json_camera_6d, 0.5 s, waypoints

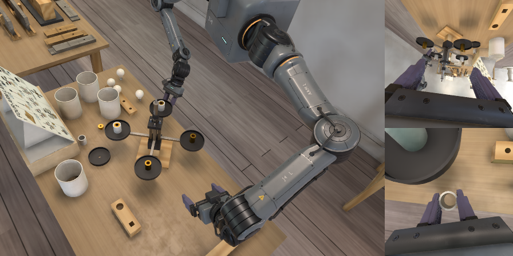R -133 -119 1442, -39 83 39, -81 -51 28, 33. L 25 209 865, -40 -19 89, -90 26 -35, 94. Base. Camera 1145, 12 -62 -77
{"right": {"position": [-0.133, -0.119, 1.442], "rotation": [-0.435, 0.209, -0.876, -0.812, -0.511, 0.282], "gripper": 0.033}, "left": {"position": [0.025, 0.209, 0.865], "rotation": [0.161, 0.947, 0.279, -0.900, 0.257, -0.351], "gripper": 0.094}, "base": [0.000, 0.000, 0.000]}

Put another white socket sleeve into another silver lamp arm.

{"right": {"position": [-0.113, -0.180, 1.346], "rotation": [-0.395, 0.224, -0.891, -0.841, -0.479, 0.252], "gripper": 0.000}, "left": {"position": [0.025, 0.209, 0.865], "rotation": [0.161, 0.947, 0.278, -0.900, 0.257, -0.351], "gripper": 0.094}, "base": [0.000, 0.000, 0.000]}
